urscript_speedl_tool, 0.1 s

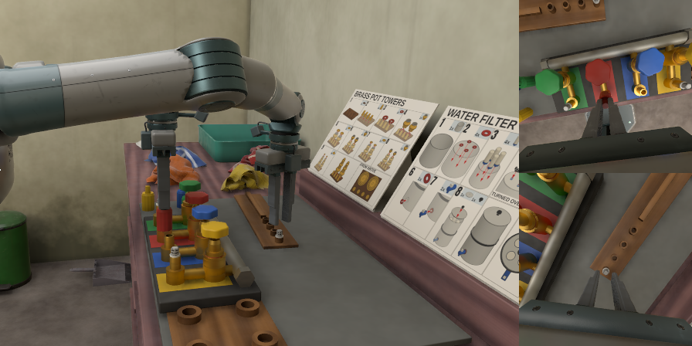R 63 377 1050, 0 100 0, 79 0 61, 28. L -199 332 1000, 1 100 0, 24 0 -97, 13. Base. Camera 1277, 1 25 97, 100 -4 0

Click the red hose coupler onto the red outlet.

speedl(in_tool([0.000, 0.000, 0.000, 0.00, 0.00, 0.00]), a=5) # right
rq_move(199) # right
speedl(in_tool([-0.002, 0.000, 0.035, 0.00, 0.00, 0.00]), a=5) # left
rq_move(255) # left
set_base([0.000, 0.000, 0.00])
